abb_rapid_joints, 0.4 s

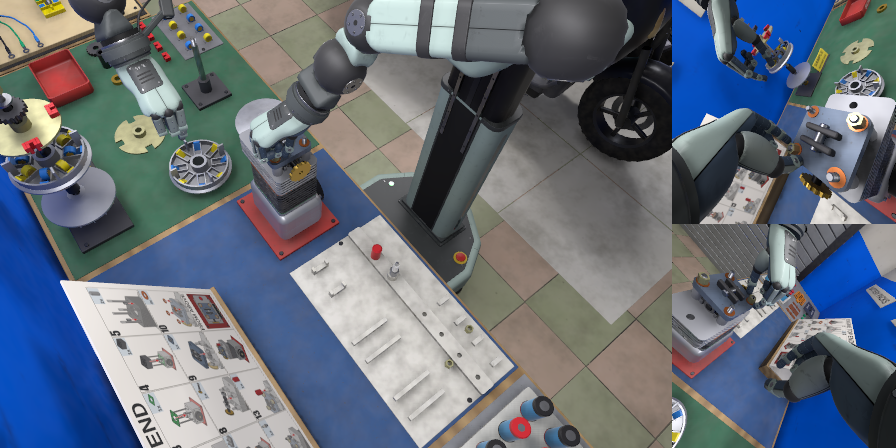R joints 116 11 34 50 -4 -68 -80, 615 -76 295, 0 0 -100, -1 100 0, 11, tips 13 23 104, 13 56 106, 5 37 63, -8 34 56. L joints 129 20 58 112 47 7 -21, 504 30 259, 0 0 -100, -92 39 0, 11, tips 12 -23 105, 13 -56 106, 5 -37 62, -9 -34 55. Torso joints 825. Base. Camera 723 452 880, -31 -37 -88, -80 59 4
T_ROB_R: MoveAbsJ [116.5,10.7,34.3,50.0,-4.1,-67.6,-80.0], vmax, fine, tool0;
T_ROB_R: g_MoveTo 10.7;
T_ROB_R: Set_thumb [12.7,22.9,104.5];
T_ROB_R: Set_index [12.7,55.6,105.8];
T_ROB_R: Set_middle [5.4,36.8,62.6];
T_ROB_R: Set_ring [-8.1,33.6,55.6];
T_ROB_L: MoveAbsJ [128.9,19.6,58.5,111.7,46.9,7.0,-21.2], vmax, fine, tool0;
T_ROB_L: g_MoveTo 11.3;
T_ROB_L: Set_thumb [12.2,-22.7,104.7];
T_ROB_L: Set_index [12.8,-56.4,106.1];
T_ROB_L: Set_middle [5.1,-36.7,62.4];
T_ROB_L: Set_ring [-8.6,-34.0,55.4];
Set_torso [824.9];
Set_base [0.0,0.0,0.0];

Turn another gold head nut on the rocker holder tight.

T_ROB_R: g_MoveTo 10.6;
T_ROB_R: Set_thumb [12.6,22.9,104.5];
T_ROB_R: Set_index [12.7,56.1,105.6];
T_ROB_R: Set_middle [5.4,36.9,62.7];
T_ROB_R: Set_ring [-8.1,33.5,55.3];
T_ROB_L: MoveAbsJ [128.9,19.6,58.4,111.4,46.8,6.9,-21.3], vmax, fine, tool0;
T_ROB_L: g_MoveTo 2.6;
T_ROB_L: Set_thumb [12.2,-28.7,104.7];
T_ROB_L: Set_index [12.8,-48.5,106.1];
T_ROB_L: Set_middle [5.1,-36.8,62.6];
T_ROB_L: Set_ring [-8.6,-33.8,54.7];
